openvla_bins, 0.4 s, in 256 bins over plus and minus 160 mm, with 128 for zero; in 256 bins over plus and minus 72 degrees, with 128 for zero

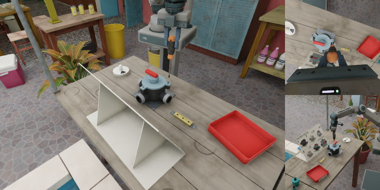R 117 -208 686, 3 76 65, 90 26 -35, 30. Camera 581, -3 -76 -65

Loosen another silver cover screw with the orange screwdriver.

123 116 117 130 179 171 47
